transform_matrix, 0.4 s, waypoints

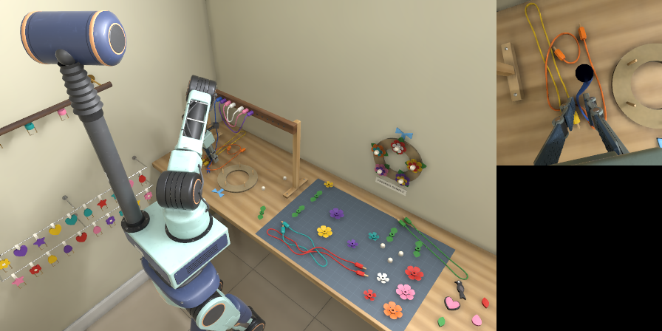R 465 446 36, 26 2 -97, 2 -100 -1, 22. Base. Camera -315 -697 1123, 50 57 -65, 71 -70 -7
matrix: 0.966 0.021 0.258 0.465 0.017 -1.000 0.015 0.446 0.258 -0.010 -0.966 0.036; gripper: 0.022
base: 0.000 0.000 0.000

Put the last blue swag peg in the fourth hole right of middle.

matrix: 0.966 0.020 0.258 0.465 0.017 -1.000 0.016 0.446 0.258 -0.011 -0.966 0.036; gripper: 0.000
